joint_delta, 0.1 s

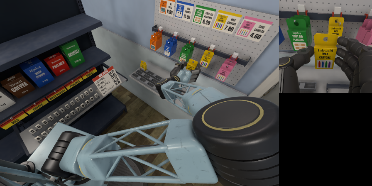R joints 81 54 64 130 0 -59 43, 737 -348 290, 91 -38 -14, -38 -92 0, 53, tips 0 -39 176, 30 36 178, 0 37 178, -30 37 178. Torso joints 544. Base. Camera 43 -285 835, 57 24 -78, 35 -94 -4

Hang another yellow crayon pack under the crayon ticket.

R536490508480481549511485t500503499i500499500m500498499r500498500 B500500500
